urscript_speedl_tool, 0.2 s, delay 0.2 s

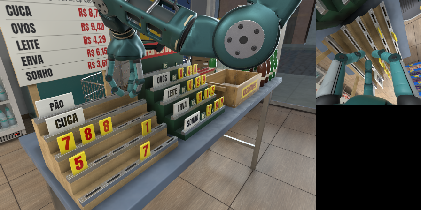R -90 162 508, -7 100 7, -23 5 -97, 20, tips 0 -18 153, 16 9 152, -16 9 152. Camera 354, -1 38 92, 100 3 0

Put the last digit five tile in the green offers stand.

speedl(in_tool([-0.050, 0.213, 0.051, 0.02, -0.08, -0.04]), a=5)
rq_move(220)
set_thumb([0.000, 0.000, 0.000])
set_index([0.000, 0.000, 0.000])
set_middle([0.000, 0.000, 0.000])
